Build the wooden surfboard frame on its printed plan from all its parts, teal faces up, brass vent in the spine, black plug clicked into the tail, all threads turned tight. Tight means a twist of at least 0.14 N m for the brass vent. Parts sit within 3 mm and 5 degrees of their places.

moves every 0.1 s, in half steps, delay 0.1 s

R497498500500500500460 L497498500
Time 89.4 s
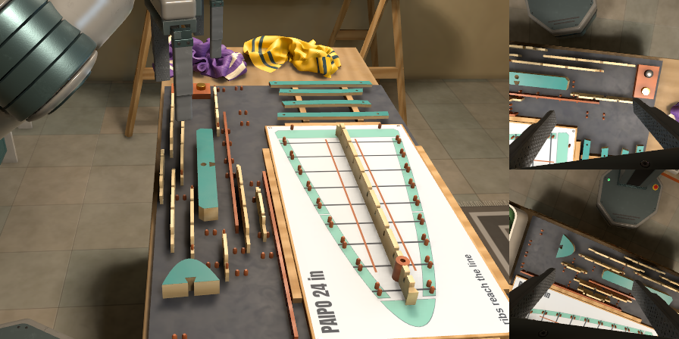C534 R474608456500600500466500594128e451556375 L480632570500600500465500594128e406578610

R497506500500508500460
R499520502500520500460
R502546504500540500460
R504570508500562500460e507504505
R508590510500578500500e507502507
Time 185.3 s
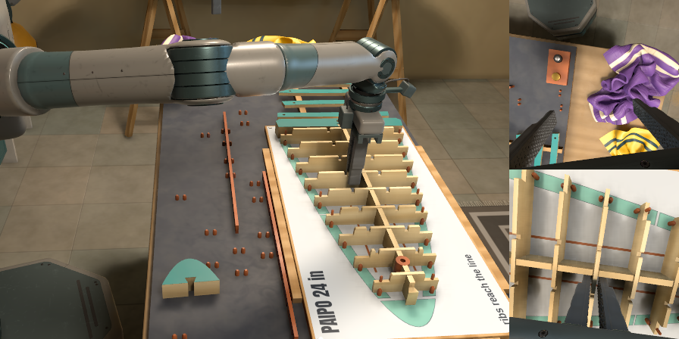C534 R561675500500600500510500400013e484598462 L476632641500600500462500592128e400578677

R496438502
R496450502
R497468500
hold
R497494500
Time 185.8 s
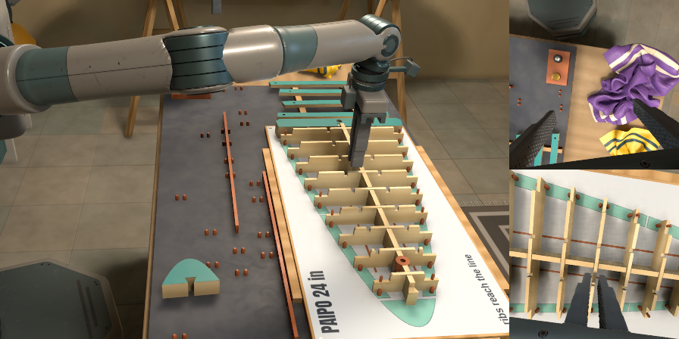C534 R561664500500600500510500400013e484594463 L476632641500600500462500592128e400578677

hold
hold
hold
B501500501
B506497511
B515493528
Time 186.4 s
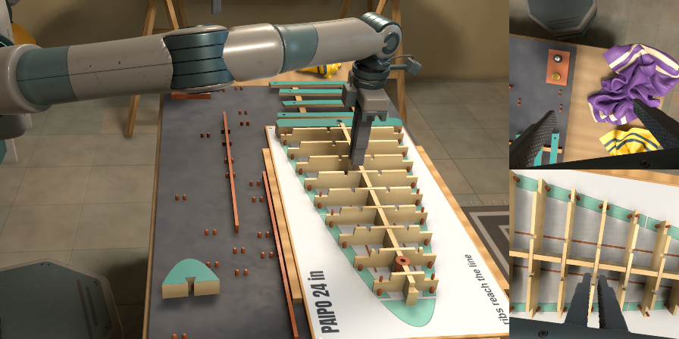C534 R561664501500600500510500400013e484594463 L476632641500600500461500592128e400578677

B525489545
B531486555
B532486558
B529487552
B521491538
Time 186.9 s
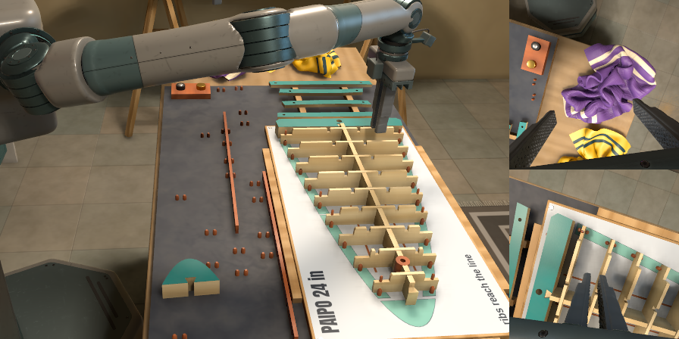C534 R581665541499600500527500404013e508594487 L472633663499600500446500584128e391578684

B510495520
hold
hold
hold
hold
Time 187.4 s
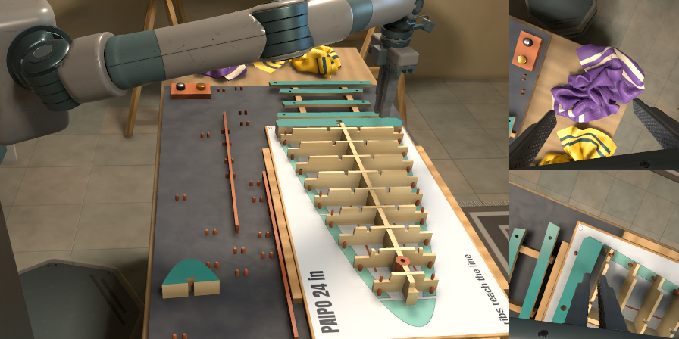C534 R583663552500600500532500405013e517593497 L468632668500600500441500581128e386578687

hold
hold
hold
hold
hold
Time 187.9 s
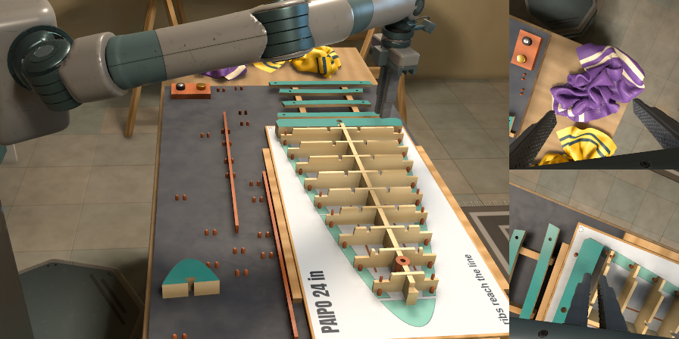C534 R584664552500600500532500405013e517594498 L469632669500600500441500581128e387578687

hold
hold
hold
R490496510500488500521
R482496522500472500500
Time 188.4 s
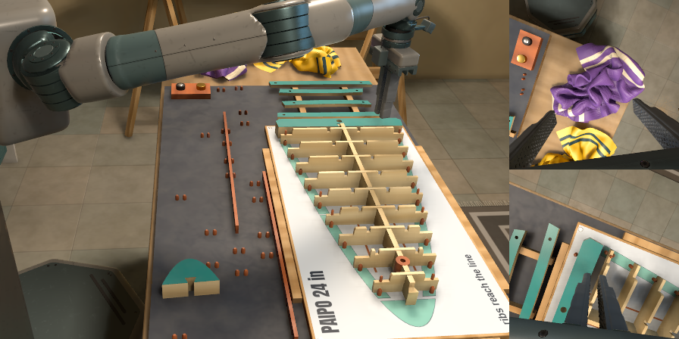C534 R584664552500600500532500405013e517594498 L469632669500600500441500581128e387578687

R470498543500450500500
R461498558500430500500
R456498569500416500500
R452496576500410500500
R450498575501408498500
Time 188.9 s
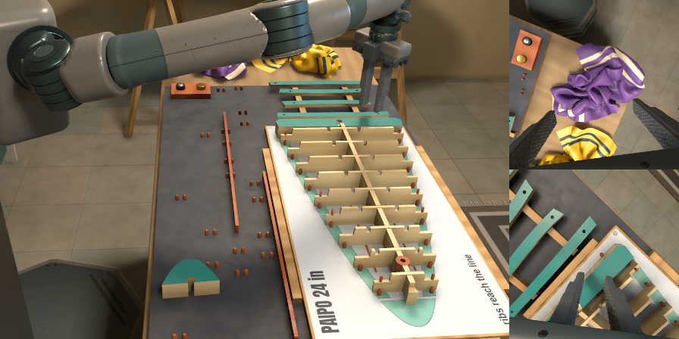C534 R578664562500600500569500428034e518594501 L469632669500600500441500581128e387578687

R449496576501406498500
R449496576500406500500
R450496578500406500500e498504555
R450498578502406501500e497502557
R450498578502406501500
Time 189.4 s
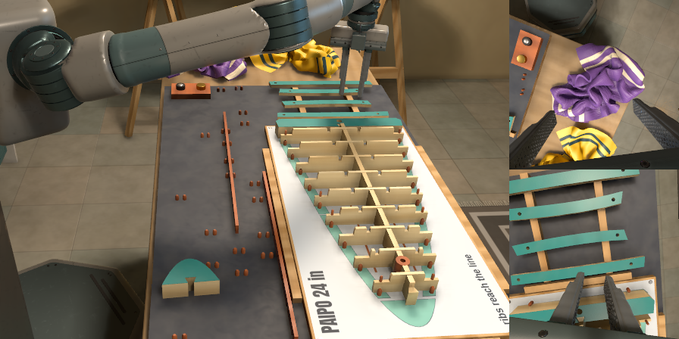C534 R568664579500600500599500488034e517594508 L469632669500600500441500581128e387578687

R449498576502406501500
R449498576500406500500
R450498578500406500500
R452498576500406500500
R452498576500406500500
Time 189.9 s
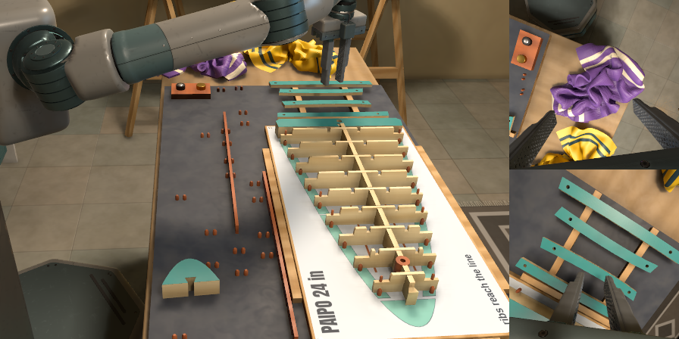C534 R558664595500600500585500553034e516594519 L469632669500600500441500581128e387578687

R450498575500406500500
R450496575500406500500
R450498575502406501500
R450500575500408500500e479510571
R455504571500414500500e477510572
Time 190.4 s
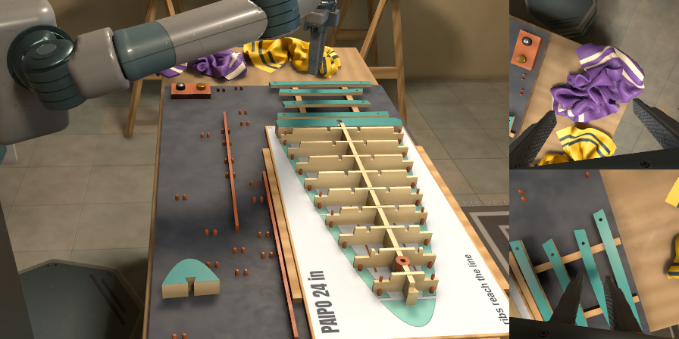C534 R548664611499600500532500595034e514597531 L469632669500600500441500581128e387578687

R463508557501430498500
R472514539501450498500
R485512521502472501500
hold
hold
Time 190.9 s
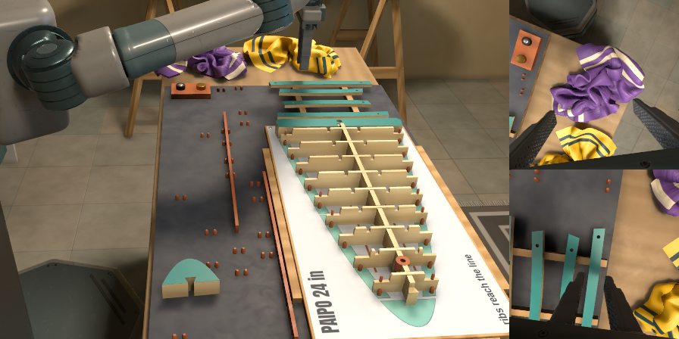C534 R542666621500600500491500600034e511598541 L469632669500600500441500581128e387578687

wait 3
R498498496
R499498494
hold
hold
R498498496
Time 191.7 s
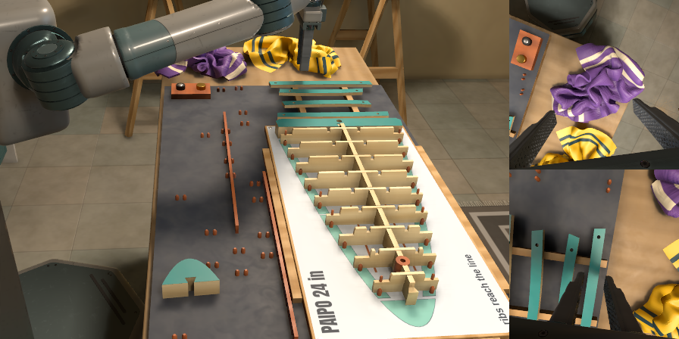C534 R542666621499600500490500600034e511599541 L469632669500600500441500581128e386578687

hold
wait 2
R508508499500500497500
R517520500
R523536502
R522546501
